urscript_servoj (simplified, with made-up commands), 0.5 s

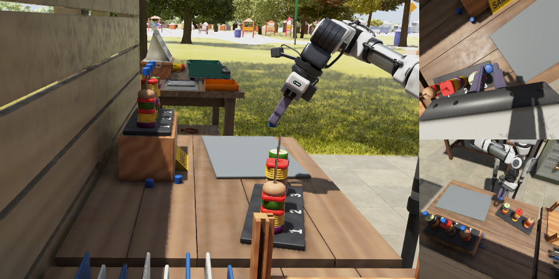R joints 85 107 -73 133 -94 88 88, 641 -141 183, 38 -28 -88, -60 -80 0, 19. Torso joints 571. Base. Camera 1153 775 403, -34 -90 -26, -94 34 3
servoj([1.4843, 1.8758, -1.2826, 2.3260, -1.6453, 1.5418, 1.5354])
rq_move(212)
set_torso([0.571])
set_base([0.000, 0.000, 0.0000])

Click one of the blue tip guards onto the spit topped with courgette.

servoj([1.3456, 1.9413, -1.2509, 2.3696, -1.5746, 1.5821, 1.7031])
rq_move(255)
